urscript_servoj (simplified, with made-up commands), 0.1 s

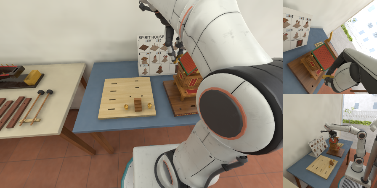R joints -13 -2 87 -87 130 27, 477 -47 311, -26 -8 -96, 28 -96 0, 0, tips 21 53 176, 23 78 179, 9 64 89, -15 61 79, -31 60 72. Torso joints 354. Base. Head -4 51. Camera 17 151 615, 63 -4 -78, -7 -100 0
servoj([-0.2214, -0.0272, 1.5246, -1.5109, 2.2711, 0.4797])
rq_move(255)
set_thumb([0.021, 0.053, 0.176])
set_index([0.023, 0.078, 0.179])
set_middle([0.009, 0.064, 0.089])
set_ring([-0.015, 0.061, 0.079])
set_little([-0.031, 0.060, 0.072])
set_torso([0.354])
set_base([0.000, 0.000, 0.0000])
set_head([-0.0693, 0.8886])

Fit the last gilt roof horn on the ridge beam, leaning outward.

servoj([-0.0866, 0.0042, 1.4341, -1.5810, 2.3294, 0.3798])
set_thumb([0.023, 0.069, 0.171])
set_index([0.026, 0.060, 0.172])
set_middle([0.009, 0.063, 0.090])
set_ring([-0.015, 0.062, 0.079])
set_little([-0.031, 0.059, 0.073])
